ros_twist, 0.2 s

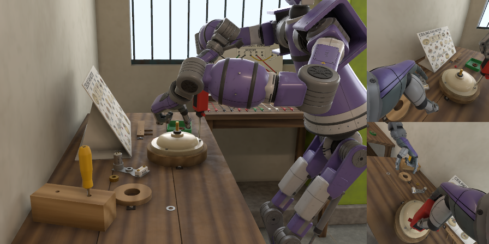R 418 51 239, 3 1 -100, 93 38 3, 35, tips 20 14 124, 20 64 126, 5 65 124, -10 43 55. L 517 259 187, -25 -43 -87, -88 48 1, 48, tips 15 -4 124, 15 -89 125, 6 -43 74, -10 -40 66. Base. Camera 574 1307 509, -8 -95 -29, -100 8 1

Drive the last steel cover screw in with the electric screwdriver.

right_twist: {linear: {x: 0.001, y: 0.000, z: -0.011}, angular: {x: 0.00, y: 0.00, z: 0.00}}
right_gripper: {position: 0.020}
right_thumb: {thumb_x: -0.008, thumb_y: 0.004, thumb_z: 0.000}
right_index: {index_x: 0.000, index_y: 0.000, index_z: 0.000}
right_middle: {middle_x: 0.000, middle_y: 0.000, middle_z: 0.000}
right_ring: {ring_x: 0.000, ring_y: 0.000, ring_z: 0.000}
left_twist: {linear: {x: 0.000, y: 0.000, z: 0.000}, angular: {x: 0.00, y: 0.00, z: 0.00}}
left_gripper: {position: 0.048}
left_thumb: {thumb_x: 0.000, thumb_y: 0.000, thumb_z: 0.000}
left_index: {index_x: 0.000, index_y: 0.000, index_z: 0.000}
left_middle: {middle_x: 0.000, middle_y: 0.000, middle_z: 0.000}
left_ring: {ring_x: 0.000, ring_y: 0.000, ring_z: 0.000}
cmd_vel: {linear: {x: 0.000, y: 0.000}, angular: {z: 0.00}}
